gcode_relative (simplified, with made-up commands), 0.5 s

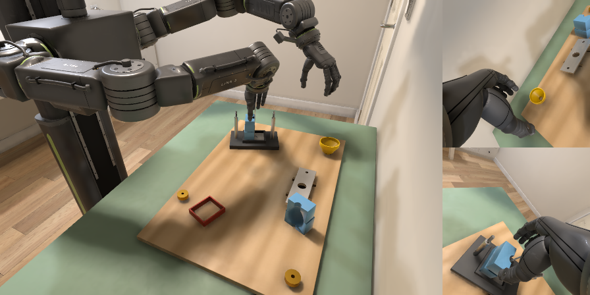R 489 153 900, -4 -1 -100, -34 94 1, 57, tips 13 5 105, 18 74 105, 4 74 105, -10 72 102, -23 74 92. L 652 221 971, -1 0 -100, -92 40 0, 62, tips 13 -3 105, 18 -77 106, 4 -77 105, -11 -78 102, -23 -79 90. Base. Camera 736 -518 1261, -38 73 -57, 90 44 -4

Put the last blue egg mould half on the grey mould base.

T1 G91 G1 X26.2 Y-68.9 Z57.1 A-0.1 B-0.1 C-16.9 S57.8
T1 M100 (little) -0.2 1.9 0.0
T2 G91 G1 X0.4 Y-3.6 Z-1.5 A0.0 B0.0 C0.0 S62.8
T2 M100 (thumb) 0.1 2.4 0.1
T2 M100 (index) 0.5 -0.7 -1.0
